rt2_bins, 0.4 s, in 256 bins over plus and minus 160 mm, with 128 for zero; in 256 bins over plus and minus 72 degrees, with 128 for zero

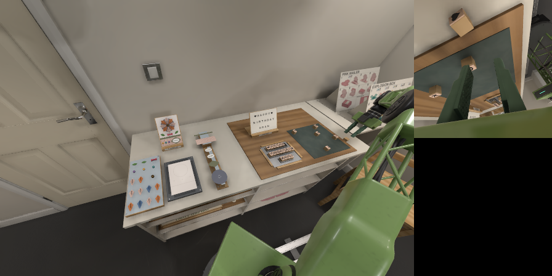R 999 -204 66, -42 26 -87, -73 -66 15, 33. Base. Camera 8 237 687, 59 36 -73, 52 -85 0

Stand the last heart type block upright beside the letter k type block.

0 153 108 114 141 122 148 174 128 128 128
